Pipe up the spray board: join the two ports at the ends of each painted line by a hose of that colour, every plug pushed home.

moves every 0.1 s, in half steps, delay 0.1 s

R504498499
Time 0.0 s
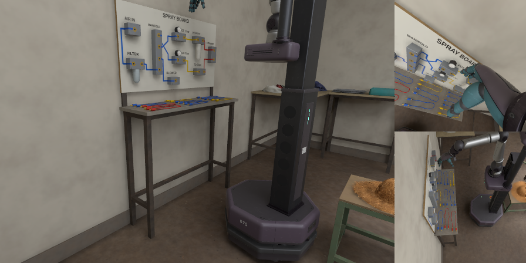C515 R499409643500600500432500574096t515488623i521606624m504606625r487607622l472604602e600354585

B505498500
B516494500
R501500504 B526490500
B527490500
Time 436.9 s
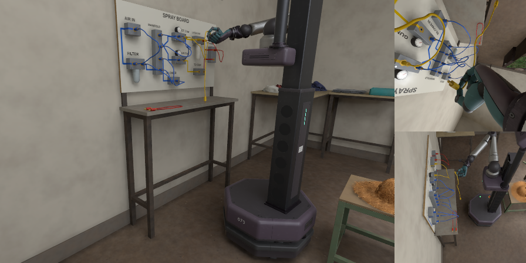C515 R516442629410457492461587469000t517537607i519551608m507545563r490543556l478542551e659418644

R457446585501512502500
R452466593501510502500
R450482589499510503500
R454492581499508503500
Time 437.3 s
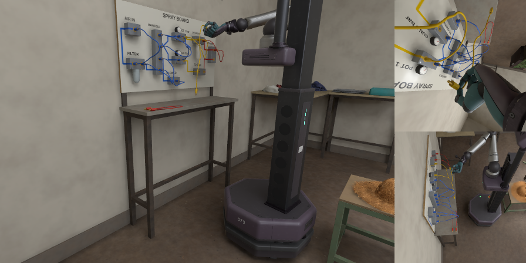C515 R509434642410456497459587472000t517537607i519551608m507545563r490543556l478542551e654409643

R463496564500508500500t502509495i502492495
R472498548500506500500t501506497i501494497
R484498529i501495497
hold
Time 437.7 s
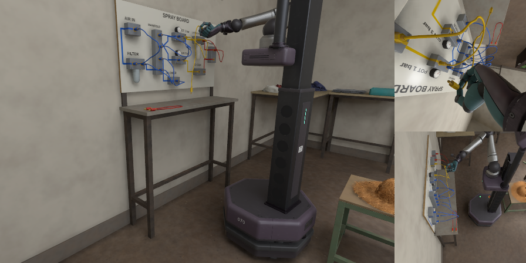C515 R503433653410456500458586473000t517536607i519551608m507545563r490543556l478542551e647408648

R499498504500502500500m500500501
hold
hold
hold
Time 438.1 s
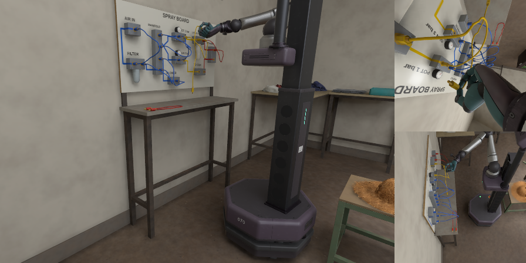C515 R503433654410456501457586473000t517536607i519551608m507544563r490543556l478542551e646409649

hold
hold
hold
hold
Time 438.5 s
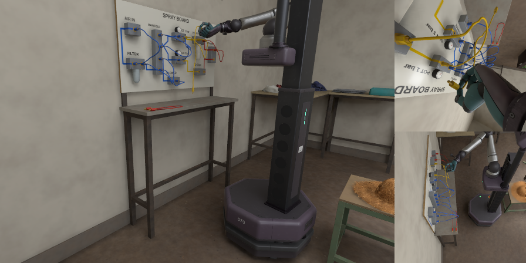C515 R503433654410456501457586473000t517536607i519551608m507544563r490543556l478542551e646409649

hold
hold
hold
hold
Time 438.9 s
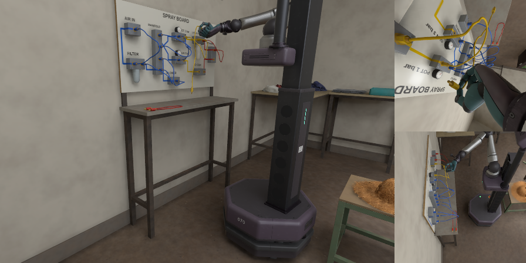C515 R503433654410456501457586473000t517536607i519551608m507544563r490543556l478542551e646409649

hold
hold
hold
hold
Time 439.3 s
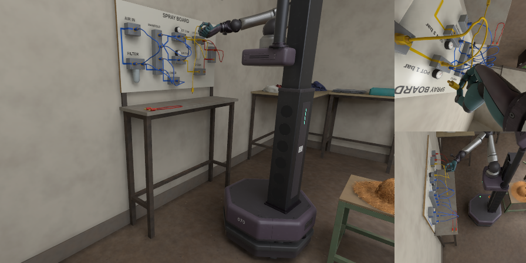C515 R503433654410456501457586473000t517536607i519551608m507544563r490543556l478542551e646409649

hold
hold
hold
hold
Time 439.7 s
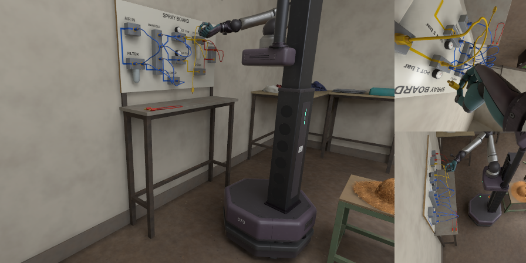C515 R503433654410456501457586473000t517536607i519551608m507544563r490543556l478542551e646409649

hold
hold
hold
hold
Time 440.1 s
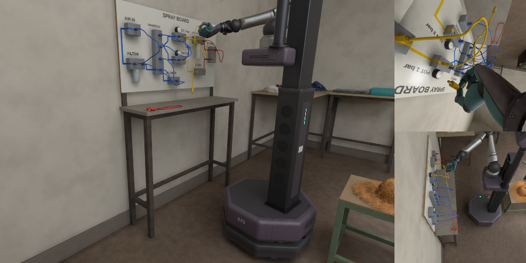C515 R503433654410456501457586473000t517536607i519551608m507544563r490543556l478542551e646409649

hold
hold
hold
R510510492
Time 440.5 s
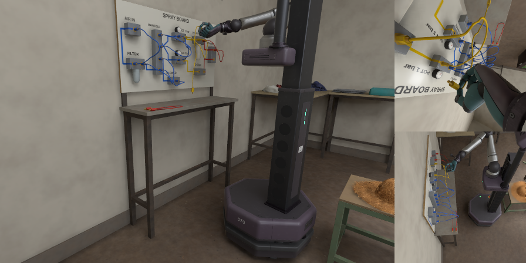C515 R503433654410456501457586473000t517536607i519551608m507544563r490543556l478542551e646409649

R521524487
R538542481
R552556478
R565572480
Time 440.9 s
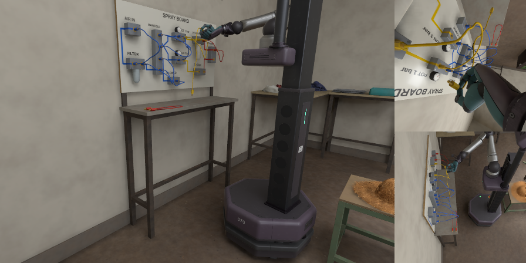C515 R506437652410456501457586473000t517536607i519551608m507544563r490543556l478542551e649411648

R576582489
R584588503e569562466
R585588519
R584586537t501507496i501494496
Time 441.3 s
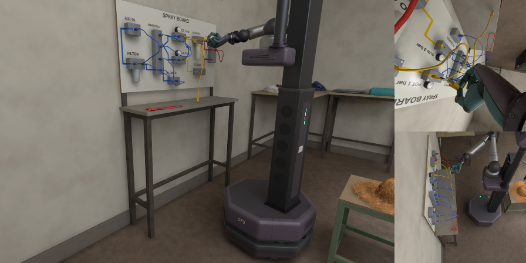C515 R518450652410456501457586474000t517536607i519551608m507544563r490543556l478542551e658421645

R583584550t501508496i501493496m500501499
R579584557t502509495i502492495
R575584563502498499500t502510494i502491494
R569586565507496496500t502509495i502492495
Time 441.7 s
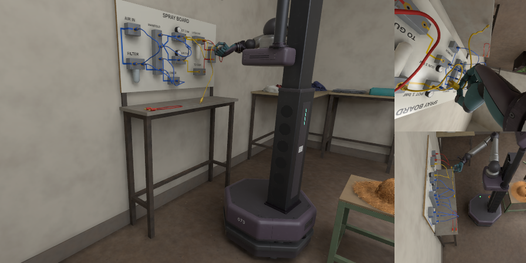C515 R529462658410456501457586473000t517537607i519551608m507545563r490543556l478542551e666427640

R564588569512492492500t501508496i501493496
R558590571516490490500t501509495i501492495
R554590572518488490500t501508496i501493496e483524525
R549592574520488489500t501507496e479530531
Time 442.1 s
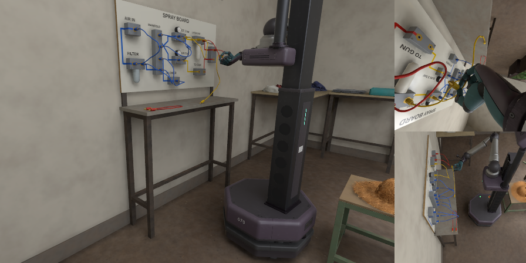C515 R540477670409459495461589477000t517537607i522550608m507545563r490543556l478542551e667429640

R545590575521488487500t501504499i499497498e474534534
R537584570523486486500t502505498i501495497e470524536
R528572562525484485500t502507497
R518548540521488487500t502508496
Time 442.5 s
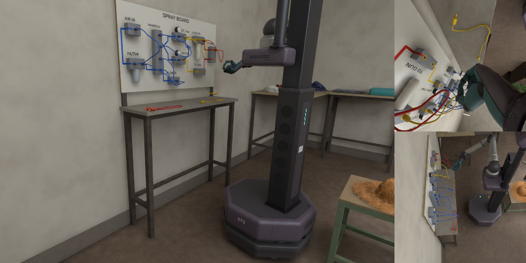C515 R547492682407466484468594485000t516539606i520549607m507545563r490543556l478542551e664434645

R507526521i501494496
Rt502509495i501493495
Ri501493495
R502500499500500500500t501503498i499498498m500501498r500501498l500501498
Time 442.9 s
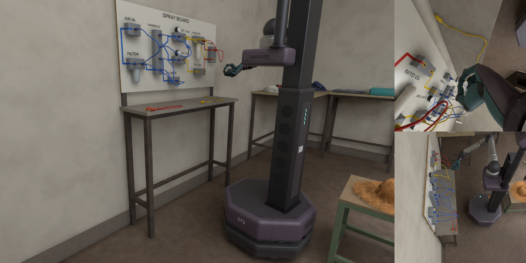C515 R549497686407472478473596491000t517540606i521549607m507545563r490543556l478542551e660435648

Rt501500500i499501500m499500500r500500499l501500500
Rm499499503r500499502l501499502
R499498498t501501499m500498505r500498504l501498504
R501500497502498499500t501501499r500499502l500499501
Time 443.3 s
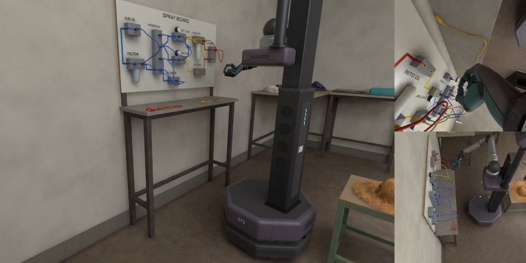C515 R549497686407472478473596490000t517539606i520551607m506545564r490543557l478542551e660435648

R507504496508496499500t501497500i500504500m500499504r500500503l500500502
R509512490518490498500t501492501i499511501m500500506r500500504l501498503
R506520481529484498500t500490502i498514501m500500507r500499504l501498506
R498528471537478498500i498510500l500500503
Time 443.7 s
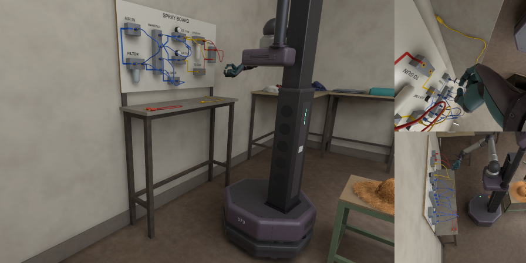C515 R550498685407473474474596495002t518534606i519558608m506544570r490542561l479540555e660435648

R488532464543476496500t500496500r500500502l500500503
R479532458547474496500t500499499r500500502
R476532455547474496500t500500499i500499500r500500502
R474532456547474496500i500499500r500500502
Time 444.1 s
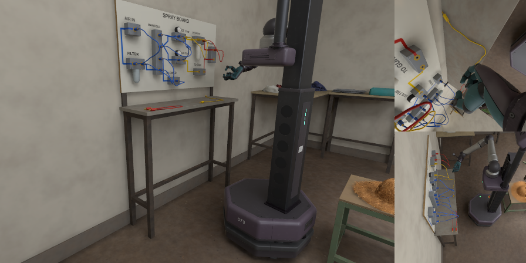C515 R548503679411483457475596514011t517529606i518565608m507544574r490541564l478539559e659436649

R472532455547474496500r500499501l500500501
R470532455547474495500r500499501
R468532456547474495500
R468532456547474495500e480502515
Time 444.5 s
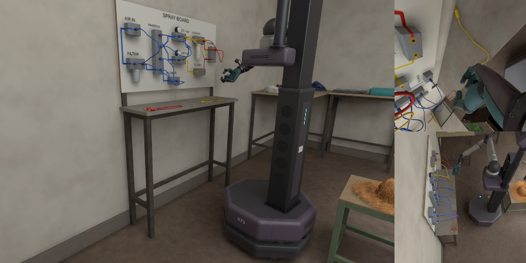C515 R544509672419497442473590534010t517529606i518564608m507544574r490540566l478539560e657437651

R468532456547472496500
R469530458547474496500
R466530457547474496500
R467530459547474496500
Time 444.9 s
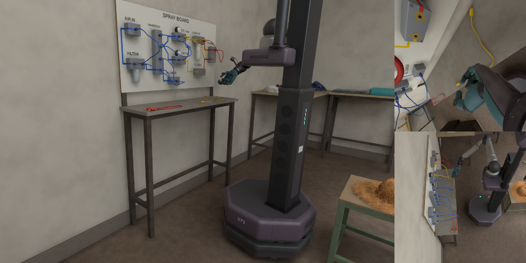C515 R540515665428515432469580551010t517529606i518564608m507544574r490540566l478539560e654437653

R467532459547474496500
R467532459547474496500
R467532459547474496500
R466530457547474496500
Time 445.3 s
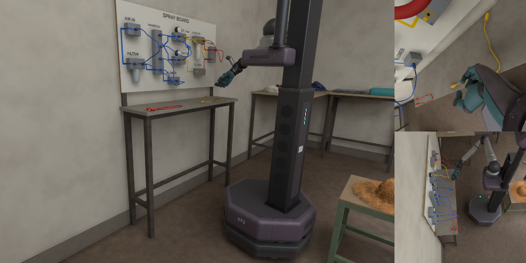C515 R535521659438534429462566565010t517529606i518564608m507544574r490540566l478539560e649435656

R465532459545474495500
R465530459545474495500
R465532459547474496500
R465532461547474496500
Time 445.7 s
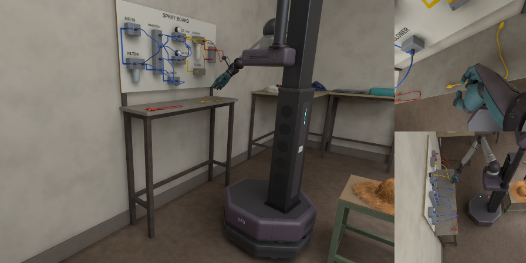C515 R530527653449553432453549573010t517529606i518564608m507544574r490540566l478539560e639431661

R465534461547474496500
R466536463547474496500
R466536463547474496500
R467538465547472496500
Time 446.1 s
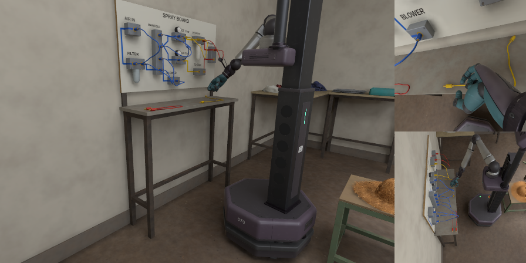C515 R525533647460570441443531576010t517529606i518564608m507544574r490540566l478539560e621423665

R466538469547474496500
R467540473547474496500
R471540478546474497500
R475536483543476496500
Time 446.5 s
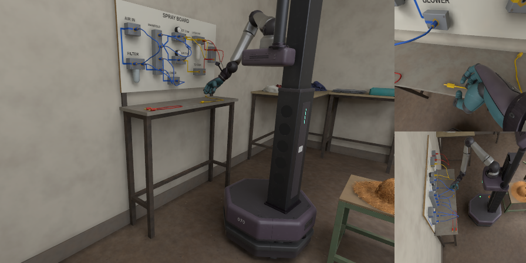C515 R520540643468584455432513573010t517529606i518564608m507544574r490540566l478539560e597417665

R483532489535480497500
R487524494528486497500
R495516498
hold
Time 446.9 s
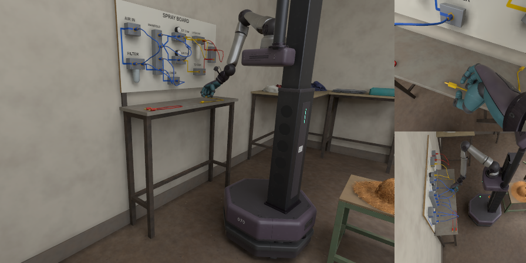C515 R517546642474591469425502566010t517529606i518564608m507544574r490540566l478539560e579417662

R502502499504498501500
hold
hold
hold
R491516503
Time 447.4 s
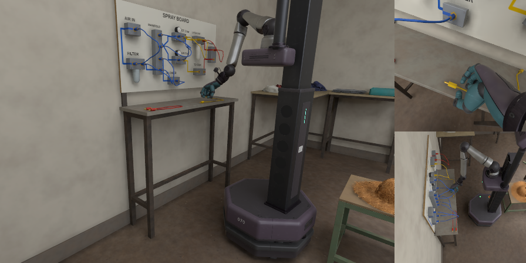C515 R517546642474592471424500565010t517529606i518564608m507544574r490540566l478539560e576418661

R484532508498500501500
R484540508
R491538505
R498532501
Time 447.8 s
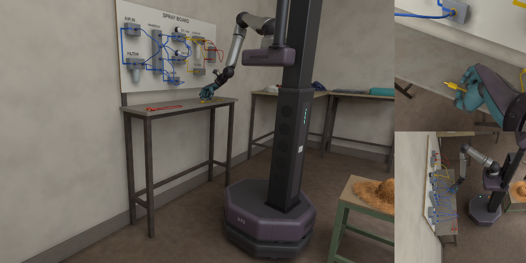C515 R515550643474592470424500565010t517529606i518564608m507544574r490540566l478539560e575422662

R500528500
R501520497
hold
hold
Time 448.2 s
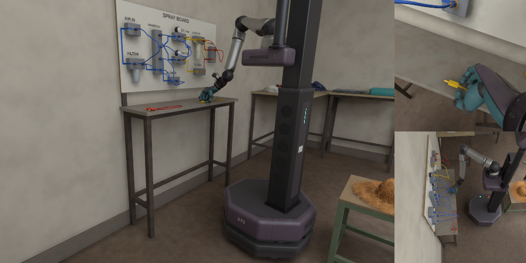C515 R514554643474592470424500565010t518529606i518564607m507544574r490540566l478539560e575426663

Rt500500501
hold
R502506499
Rt499504501i500496501
hold
Ri500496501
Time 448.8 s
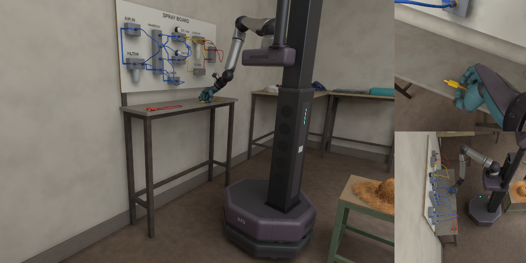C515 R514554643474592470424500565009t518530606i518564607m507544574r490540566l478539560e574426663

R503506497499500498500t499503500i500495500
hold
Rt499503500i500496500
R503506497t499497501i500496501
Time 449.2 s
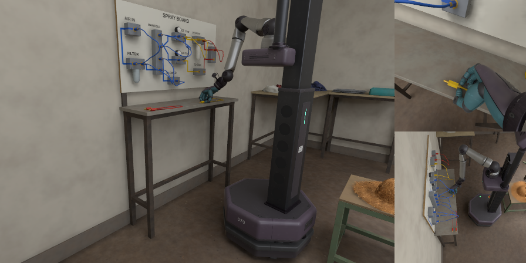C515 R514554644474592470424500565002t518534606i518558607m507544574r490540566l478539560e574426663

Ri500496501
R503506497i500496501
Ri500496501
Rt499503499i500498499l501500499
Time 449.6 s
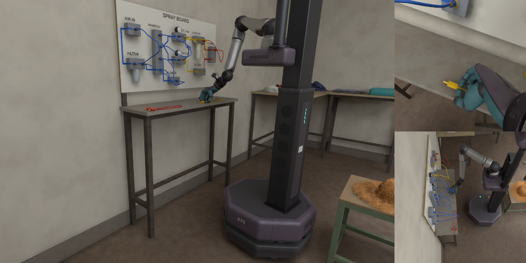C515 R514554644475592471424500565001t518533606i519554607m507544574r490540566l478539560e574426663

Rt500506498i501496497m500500497r500500497l501500497
Rt500509497i501494496
R503498497t500509497i501493497m500500497r500500497l501500497
R503490497m500500497r500500497l501501497
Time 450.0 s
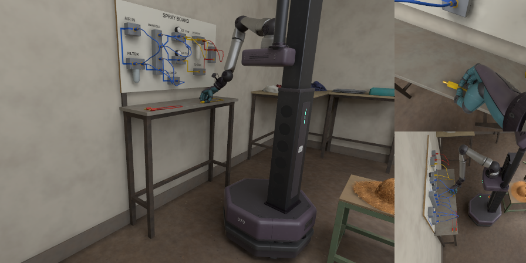C515 R514555644475592470424500565000t518535605i519553606m507544572r490540564l479539558e574426663

R503480497i501492497m500500497
R502468499m500500497r500500497l500500498
R502458499t500505498i501495498m500500497r500501497l500500498
R502456499t500504498m500500497l500500498
